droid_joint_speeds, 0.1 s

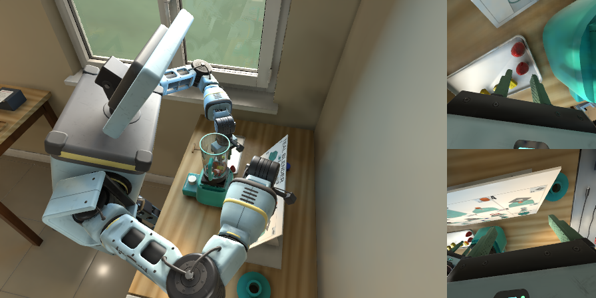R joints 128 44 -97 108 -78 90 -105, 470 -199 250, 1 1 -100, -20 -98 -1, 108. L joints 99 46 -98 121 73 -80 -158, 395 187 57, 1 0 -100, -82 -57 -1, 39. Torso joints 447. Base. Camera 337 -618 1005, 4 68 -74, 100 -5 1

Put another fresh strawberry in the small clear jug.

[0.00, 0.00, 0.00, 0.00, 0.00, 0.00, 0.00, 0.02, -0.17, -0.04, -0.09, -0.15, -0.19, 0.15, -0.05, 0.65, 0.000, 0.000, 0.000, 0.00]
